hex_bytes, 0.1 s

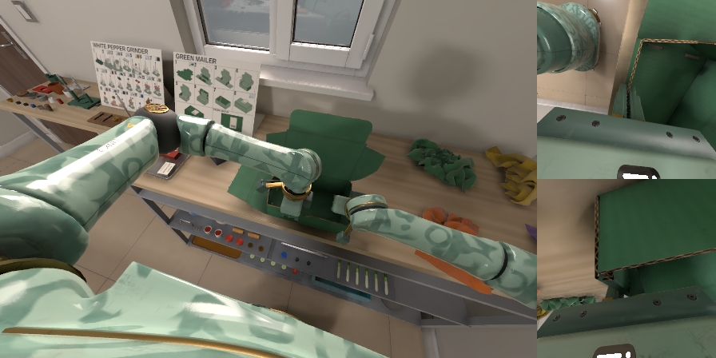R 253 525 311, 18 79 58, -95 0 30, 10. L 68 500 270, 2 100 4, 30 -4 95, 3. Base. Head 17 52. Camera 564, 0 78 62, 100 0 0

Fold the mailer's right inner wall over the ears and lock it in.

81380281D808808804EB0800800800800800800FF9800800800800800
